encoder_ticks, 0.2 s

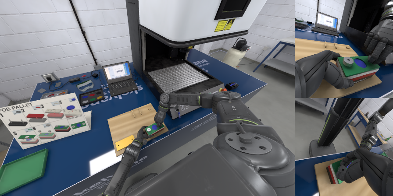R joints 51 58 -81 89 103 -70 -105, 394 -274 84, 5 -7 -100, -59 80 -9, 19, tips 15 23 104, 19 54 104, 5 55 104, -9 34 54, -18 33 49. L joints 2 -1 -49 77 0 -15 70, 390 -182 40, 0 -84 -55, -100 0 0, 52, tips 13 -8 104, 20 -73 105, 5 -72 105, -8 -36 47, -19 -35 43. Torso joints 914. Base. Head -26 47. Camera 126 -38 723, 61 -30 -73, -44 -90 0
2626,2708,1127,3065,3218,1246,851,19,15,23,104,19,54,104,5,55,104,-9,34,54,-18,33,49,2075,2037,1496,2928,2047,1873,2846,52,13,-8,104,20,-73,105,5,-72,105,-8,-36,47,-19,-35,43,914,0,0,2048,1752,2583

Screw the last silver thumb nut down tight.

2586,2786,1134,3147,3223,1456,1138,1,14,44,97,18,48,102,5,47,101,-9,33,54,-18,34,49,2076,2040,1493,2932,2049,1870,2846,38,13,-25,102,20,-64,105,6,-62,103,-8,-37,47,-19,-35,43,913,0,0,2048,1752,2583
